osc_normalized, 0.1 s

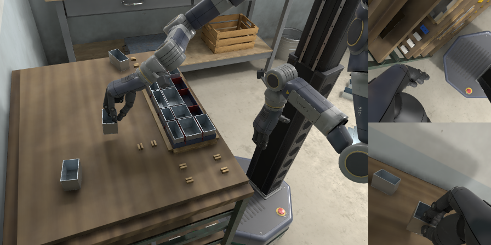R 606 -135 988, 31 8 -95, 88 -39 26, 0, tips 15 40 124, 24 51 126, 6 52 125, -10 41 57, -21 40 52. L 140 88 880, -60 23 -76, -75 15 64, 96, tips 15 12 123, 21 -106 124, 4 -106 125, -13 -107 122, -28 -104 102. Base. Camera 814 462 1576, -44 -57 -70, -83 56 6

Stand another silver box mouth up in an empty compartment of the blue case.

[-0.139, 0.030, 0.012, -0.010, -0.011, 0.012, 1.00, 0.000, 0.000, 0.000, 0.000, 0.000, 0.000, 0.000, 0.000, 0.000, 0.000, 0.000, 0.000, 0.000, 0.000, 0.000, 0.000, 0.000, 0.000, 0.000, 0.000, 0.000, -1.00, 0.000, 0.000, 0.000, 0.000, 0.000, 0.000, 0.000, 0.000, 0.000, 0.000, 0.000, 0.000, 0.000, 0.000, 0.000, 0.000, 0.000, 0.000]
